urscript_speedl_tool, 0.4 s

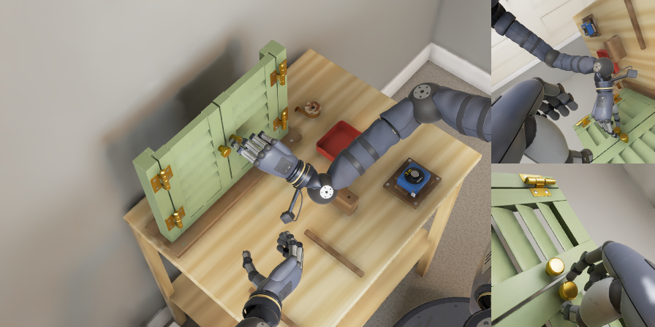R -103 1269 867, -74 0 68, -34 -86 -37, 16, tips 10 27 124, 20 69 125, 6 45 69, -10 42 62, -22 41 55. L -45 1171 544, -39 29 88, -92 -22 -34, 55, tips 15 -11 124, 21 -82 125, 4 -82 125, -13 -83 121, -28 -84 109. Base. Camera 1481, -6 84 54, 100 7 0

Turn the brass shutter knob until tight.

speedl(in_tool([0.000, 0.000, 0.000, 0.00, 0.00, 0.00]), a=5) # right
rq_move(255) # right
set_thumb([0.007, 0.038, -0.002]) # right
set_index([-0.002, -0.039, -0.007]) # right
set_middle([0.000, 0.000, 0.000]) # right
set_ring([0.000, 0.000, 0.000]) # right
set_little([0.000, 0.000, 0.000]) # right
speedl(in_tool([0.000, 0.000, 0.000, 0.00, 0.00, 0.00]), a=5) # left
rq_move(108) # left
set_thumb([0.000, 0.000, 0.000]) # left
set_index([0.000, 0.000, 0.000]) # left
set_middle([0.000, 0.000, 0.000]) # left
set_ring([0.000, 0.000, 0.000]) # left
set_little([0.000, 0.000, 0.000]) # left
set_base([0.000, 0.000, 0.000])
